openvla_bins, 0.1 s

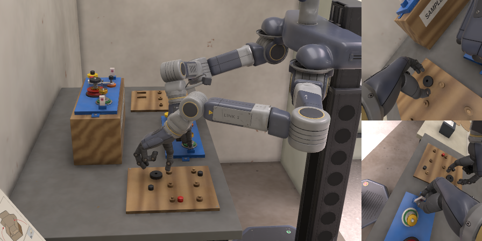R 29 70 1467, 19 77 62, -1 63 -78, 0, tips 15 38 124, 16 55 125, 6 45 63, -10 43 56, -22 41 51. L -73 131 1324, -2 92 40, 96 12 -24, 54, tips 15 -11 125, 23 -79 126, 6 -82 125, -10 -40 66, -22 -39 59. Base. Camera 693, 2 -92 -40

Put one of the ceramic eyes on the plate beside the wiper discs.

128 128 127 128 127 130 0 128 128 128 128 128 128 128 128 128 128 128 128 128 128 128 128 129 128 128 128 128 129 128 129 128 128 129 128 128 129 128 128 128 128 128 128 128 128 128 128
